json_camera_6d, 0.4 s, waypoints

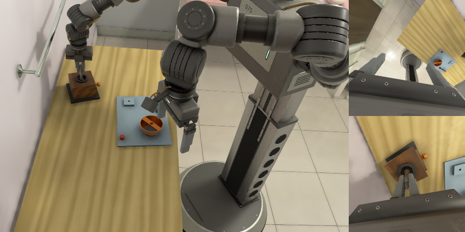R -424 -210 1625, -12 70 71, 99 4 13, 11. L -4 34 867, -11 69 71, -48 -67 57, 110. Base. Camera 1194, 11 -69 -71
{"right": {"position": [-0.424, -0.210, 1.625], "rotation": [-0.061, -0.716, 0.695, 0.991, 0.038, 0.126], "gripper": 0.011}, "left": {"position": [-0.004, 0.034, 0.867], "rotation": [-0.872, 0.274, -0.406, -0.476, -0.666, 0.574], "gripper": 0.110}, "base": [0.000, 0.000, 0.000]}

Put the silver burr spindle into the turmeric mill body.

{"right": {"position": [-0.424, -0.210, 1.625], "rotation": [-0.061, -0.716, 0.695, 0.991, 0.039, 0.127], "gripper": 0.029}, "left": {"position": [-0.004, 0.034, 0.866], "rotation": [-0.872, 0.273, -0.406, -0.476, -0.666, 0.574], "gripper": 0.110}, "base": [0.000, 0.000, 0.000]}
